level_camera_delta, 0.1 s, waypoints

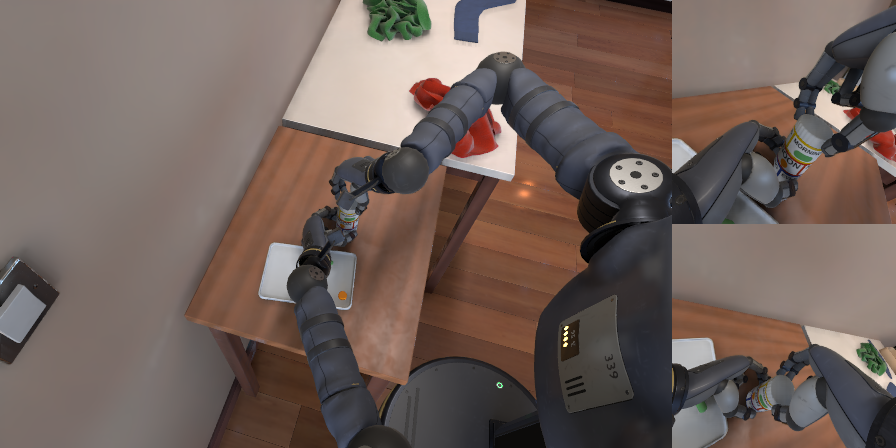R 67 718 519, 0 100 0, -57 0 82, 38, tips 10 20 124, 25 71 125, 6 73 125, -10 43 56, -22 42 51. L 65 802 516, 68 52 52, 61 -1 -79, 40, tips 13 -20 124, 24 -74 126, 7 -74 127, -10 -43 56, -22 -42 51. Base. Camera 1628, 5 84 54, 100 -6 0

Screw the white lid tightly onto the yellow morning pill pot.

R500500500500501500485t509517496i498493498m500492498r500500500l500500500 L499501500501498500485t503482496i499511498m500510497r500501500l500500500 B500500500
